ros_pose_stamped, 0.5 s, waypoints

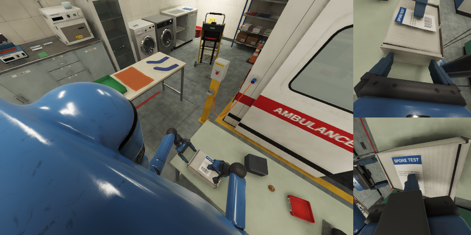R 384 16 104, -2 48 -88, 5 -88 -48, 0. L 376 161 72, 3 -77 -64, -100 -5 0, 94. Base. Camera 86 48 920, 46 39 -80, 65 -76 0
right_pose: {position: {x: 0.3844, y: 0.0158, z: 0.1040}, orientation: {x: -0.969, y: -0.025, z: 0.005, w: 0.247}}
right_gripper: {position: 0.0000}
left_pose: {position: {x: 0.3758, y: 0.1608, z: 0.0720}, orientation: {x: 0.656, y: -0.625, z: 0.305, w: 0.294}}
left_gripper: {position: 0.0940}
base: {forward: 0.0000, left: 0.0000, turn_left: 0.000}

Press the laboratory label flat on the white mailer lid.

right_pose: {position: {x: 0.3716, y: 0.0049, z: 0.1117}, orientation: {x: -0.970, y: -0.021, z: 0.005, w: 0.244}}
left_pose: {position: {x: 0.3762, y: 0.1610, z: 0.0720}, orientation: {x: 0.655, y: -0.625, z: 0.306, w: 0.293}}
base: {forward: 0.0000, left: -0.0003, turn_left: 0.000}
